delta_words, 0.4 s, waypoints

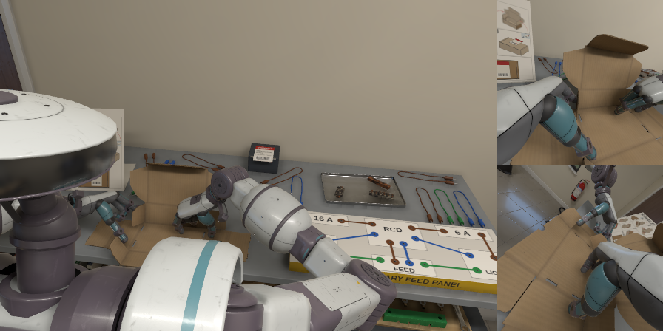R -145 828 935, 3 98 20, -99 0 17, 50, tips 20 10 153, 22 106 154, 8 55 93. L -347 806 942, 69 72 -10, -15 1 -99, 75, tips 22 6 154, 20 -124 154, 8 -54 93. Base. Camera 1711, 1 53 85, 100 -3 0

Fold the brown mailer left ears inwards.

R right 2 down 18 away 1 tipaway 0 close 9t504501500i499505500m501499500 L right 51 down 12 near 7 tipaway 0 close 12t499490502i502513503m500501496 B500500500
